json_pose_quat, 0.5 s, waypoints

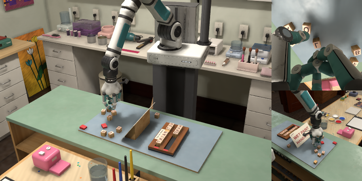R 509 -183 87, 1 -2 -100, 100 10 0, 30, tips 0 -37 147, -14 4 118, 9 13 146, -10 13 147, 20 7 91. Base. Camera 1795 496 927, -82 -34 -46, -37 93 -4
{"arm": {"position": [0.509, -0.183, 0.087], "rotation": [0.009, 0.671, 0.741, -0.006], "gripper": 0.030, "thumb": [0.000, -0.037, 0.147], "index": [-0.014, 0.004, 0.118], "middle": [0.009, 0.013, 0.146], "ring": [-0.010, 0.013, 0.147], "little": [0.020, 0.007, 0.091]}, "base": [0.000, 0.000, 0.000]}

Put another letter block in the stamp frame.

{"arm": {"position": [0.496, -0.252, 0.054], "rotation": [0.002, 0.607, 0.795, -0.001], "index": [-0.017, 0.005, 0.115], "little": [0.020, 0.007, 0.093]}}
